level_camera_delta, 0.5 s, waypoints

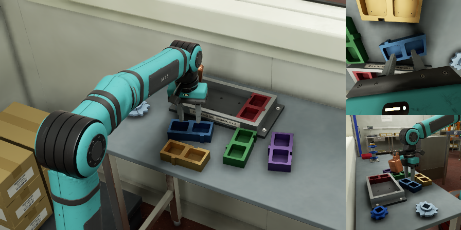R -42 1123 1332, 0 100 0, -98 1 22, 41. Camera 1990, -5 64 77, 100 8 0

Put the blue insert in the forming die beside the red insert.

R499540499500499500500
